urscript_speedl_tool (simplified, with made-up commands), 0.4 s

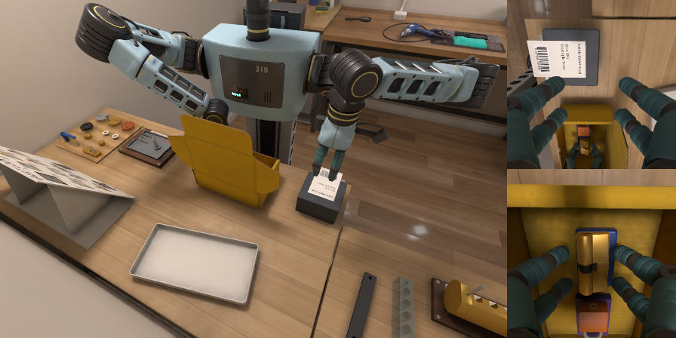R -115 609 551, 0 100 0, 42 0 91, 42, tips 19 -29 131, 19 29 131, -19 30 131, -19 -28 131. L 165 423 391, 0 100 0, -44 0 -90, 51, tips 19 34 131, 19 -34 131, -19 -34 131, -19 34 131. Base. Camera 647, -2 74 67, 100 3 0

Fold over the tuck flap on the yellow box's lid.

right: speedl(in_tool([0.001, 0.001, -0.051, 0.00, 0.00, 0.00]), a=5)
right: rq_move(160)
right: set_thumb([0.000, 0.000, 0.000])
right: set_index([0.000, 0.000, 0.000])
right: set_middle([0.000, 0.000, 0.000])
right: set_ring([0.000, 0.000, 0.000])
left: speedl(in_tool([0.000, 0.000, 0.000, 0.00, 0.00, 0.00]), a=5)
left: rq_move(136)
left: set_thumb([0.000, 0.000, 0.000])
left: set_index([0.000, 0.000, 0.000])
left: set_middle([0.000, 0.000, 0.000])
left: set_ring([0.000, 0.000, 0.000])
set_base([0.000, 0.000, 0.000])
